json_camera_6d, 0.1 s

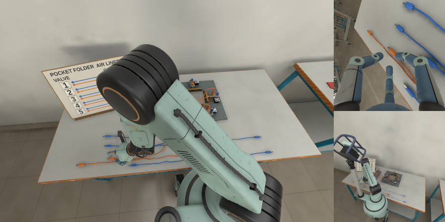R -263 231 659, -71 39 58, 69 27 67, 33, tips 0 -25 147, 21 13 147, -21 12 147. Base. Head -5 60. Camera 1551, 0 -50 -87
{"arm": {"position": [-0.263, 0.231, 0.659], "rotation": [-0.105, -0.879, 0.465, 0.692, 0.271, 0.669], "gripper": 0.033, "thumb": [0.000, -0.025, 0.147], "index": [0.021, 0.013, 0.147], "middle": [-0.021, 0.012, 0.147]}, "base": [0.000, 0.000, 0.000], "head": [-0.087, 1.046]}

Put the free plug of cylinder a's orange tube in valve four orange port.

{"arm": {"position": [-0.273, 0.243, 0.674], "rotation": [-0.062, -0.865, 0.498, 0.702, 0.317, 0.638], "gripper": 0.033, "thumb": [0.000, -0.025, 0.147], "index": [0.021, 0.012, 0.146], "middle": [-0.022, 0.013, 0.147]}, "base": [0.000, 0.000, 0.000], "head": [-0.087, 1.045]}
